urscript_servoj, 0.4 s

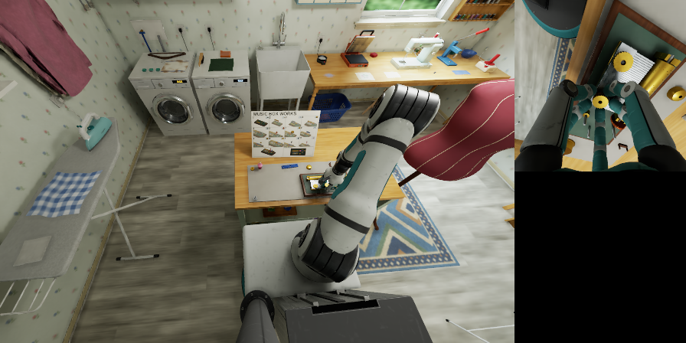R joints 35 47 113 0 20 -5, 427 -255 72, 0 0 -100, 86 -50 0, 29, tips 0 -23 147, 21 -7 147, 13 18 146, -13 18 147, -21 -8 147. Torso joints 889. Base. Camera 3 194 941, 53 -5 -84, -9 -100 1
servoj([0.6160, 0.8238, 1.9809, 0.0034, 0.3442, -0.0913])
rq_move(208)
set_thumb([0.000, -0.023, 0.147])
set_index([0.021, -0.007, 0.147])
set_middle([0.013, 0.018, 0.146])
set_ring([-0.013, 0.018, 0.147])
set_little([-0.021, -0.008, 0.147])
set_torso([0.889])
set_base([0.000, 0.000, 0.0000])

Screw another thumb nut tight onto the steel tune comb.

servoj([0.6169, 0.8213, 1.9866, 0.0120, 0.3350, -0.9511])
set_base([0.000, 0.000, 0.0002])
